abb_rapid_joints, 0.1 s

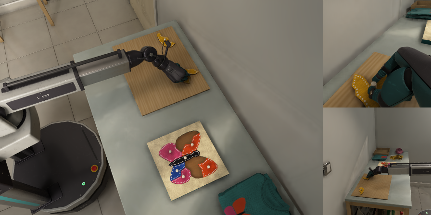R joints 7 85 194 -42 -48 112, 864 -186 29, 65 3 -76, 6 -100 1, 0, tips 15 35 122, 16 59 122, 7 34 83, -8 31 75, -18 31 67. Torso joints 526. Camera 423 -742 1037, 21 41 -89, 86 -52 -3
MoveAbsJ [7.1,85.3,194.0,-42.3,-48.1,111.7], vmax, fine, tool0;
g_MoveTo 0.0;
Set_thumb [15.1,35.1,121.5];
Set_index [16.3,58.8,121.6];
Set_middle [6.6,34.2,82.9];
Set_ring [-8.2,30.6,74.7];
Set_little [-17.6,31.0,67.1];
Set_torso [526.5];

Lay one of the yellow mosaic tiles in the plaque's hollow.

Set_thumb [15.2,39.5,120.6];
Set_index [16.7,56.1,121.2];
Set_middle [6.6,33.7,80.6];
Set_ring [-8.2,29.6,70.7];
Set_little [-17.0,30.9,65.2];
